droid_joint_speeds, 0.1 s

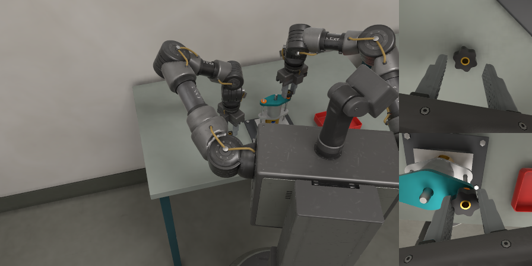R joints 119 -11 -113 74 -70 35 -43, 528 48 195, 0 0 -100, 62 -79 0, 31. L joints 110 36 -125 121 -62 2 126, 450 266 47, 0 0 -100, -70 -72 0, 48. Torso joints 684. Base. Camera -578 223 1172, 66 11 -74, 12 -99 -4

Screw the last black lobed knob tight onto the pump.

[-0.01, 0.00, 0.02, -0.01, -0.02, -0.01, 2.11, 0.80, 0.00, 0.00, 0.00, 0.00, 0.00, 0.00, 0.00, 0.57, 0.001, 0.000, 0.000, 0.00]
